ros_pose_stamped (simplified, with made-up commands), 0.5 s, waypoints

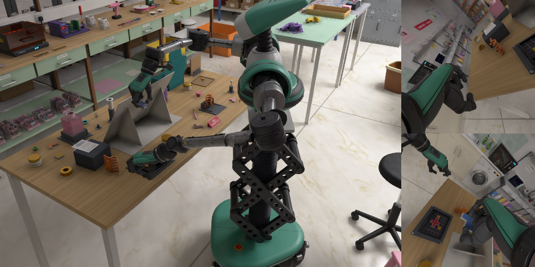R 525 123 274, 1 0 -100, 55 83 1, 17, tips 18 24 108, 18 67 108, 6 45 62, -11 43 56, -22 42 51. L 496 418 132, 31 13 -94, -93 24 -28, 18, tips 17 -24 106, 17 -70 108, 6 -44 74, -10 -40 66, -21 -39 60. Base. Camera 186 1487 1004, 6 -84 -53, -100 -7 0
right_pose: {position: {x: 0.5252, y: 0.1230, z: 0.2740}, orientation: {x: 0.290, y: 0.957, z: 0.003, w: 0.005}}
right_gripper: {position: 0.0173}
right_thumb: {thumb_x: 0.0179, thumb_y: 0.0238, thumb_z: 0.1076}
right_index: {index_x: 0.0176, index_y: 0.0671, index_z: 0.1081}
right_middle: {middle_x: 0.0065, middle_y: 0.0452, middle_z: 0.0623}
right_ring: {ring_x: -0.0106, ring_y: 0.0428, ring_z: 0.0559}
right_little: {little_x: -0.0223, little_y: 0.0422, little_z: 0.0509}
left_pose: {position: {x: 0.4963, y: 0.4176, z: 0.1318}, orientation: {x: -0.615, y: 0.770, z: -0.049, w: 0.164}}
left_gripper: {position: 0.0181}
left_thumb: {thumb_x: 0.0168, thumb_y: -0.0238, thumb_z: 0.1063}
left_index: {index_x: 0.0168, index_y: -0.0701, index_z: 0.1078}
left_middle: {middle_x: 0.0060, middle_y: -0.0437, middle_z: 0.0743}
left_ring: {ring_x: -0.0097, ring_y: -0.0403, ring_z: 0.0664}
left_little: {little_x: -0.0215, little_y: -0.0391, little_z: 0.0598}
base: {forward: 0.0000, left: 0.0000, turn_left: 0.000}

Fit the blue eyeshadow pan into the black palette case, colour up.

right_pose: {position: {x: 0.5315, y: 0.1698, z: 0.1715}, orientation: {x: 0.257, y: 0.966, z: 0.000, w: 0.000}}
right_gripper: {position: 0.0019}
right_thumb: {thumb_x: 0.0180, thumb_y: 0.0313, thumb_z: 0.1049}
right_index: {index_x: 0.0191, index_y: 0.0579, index_z: 0.1041}
right_middle: {middle_x: 0.0065, middle_y: 0.0444, middle_z: 0.0628}
right_ring: {ring_x: -0.0108, ring_y: 0.0430, ring_z: 0.0558}
right_little: {little_x: -0.0219, little_y: 0.0421, little_z: 0.0508}
left_pose: {position: {x: 0.4960, y: 0.4174, z: 0.1318}, orientation: {x: -0.615, y: 0.770, z: -0.049, w: 0.164}}
left_gripper: {position: 0.0182}
left_thumb: {thumb_x: 0.0174, thumb_y: -0.0240, thumb_z: 0.1063}
left_index: {index_x: 0.0164, index_y: -0.0701, index_z: 0.1078}
left_middle: {middle_x: 0.0060, middle_y: -0.0438, middle_z: 0.0743}
left_ring: {ring_x: -0.0097, ring_y: -0.0403, ring_z: 0.0665}
left_little: {little_x: -0.0204, little_y: -0.0392, little_z: 0.0598}
base: {forward: -0.0001, left: 0.0000, turn_left: 0.000}
